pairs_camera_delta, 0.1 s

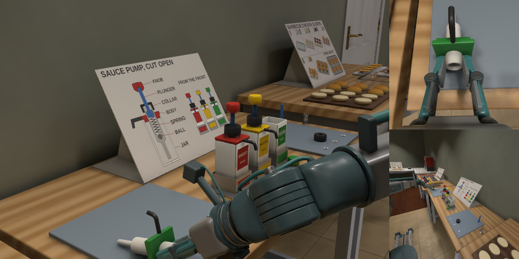R -32 194 664, -62 46 63, 60 -24 76, 26. Base. Camera 425, -1 -96 -29

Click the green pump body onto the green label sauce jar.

position x=+1 y=-15 z=-3 rotation rx=-1.5 ry=+0.8 rz=+0.8 grip=-26 | base forward=+0 left=+0 turn_left=+0.0
